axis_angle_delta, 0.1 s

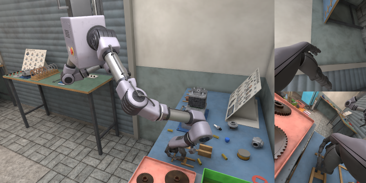R 207 -558 23, -3 3 -100, -44 90 4, 4, tips 15 31 108, 22 57 110, 5 44 65, -12 41 58, -27 39 52. L 344 281 169, 24 63 -74, -96 26 -8, 96, tips 15 12 123, 26 -105 124, 5 -106 125, -16 -106 122, -40 -102 103. Base. Camera -258 -1063 707, 44 80 -42, 86 -50 -6

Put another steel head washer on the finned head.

right position: 3.3 2.3 2.0; rotation: 0.01 -0.01 -1.00 2.8; gripper: 0.0; thumb: 0.1 0.6 -0.2; index: 0.0 -0.5 -0.3; middle: 0.0 0.0 -0.1; ring: 0.0 0.0 -0.1; little: 0.0 0.0 0.0
left position: 0.1 0.0 0.0
base: 0.0 0.0 0.0
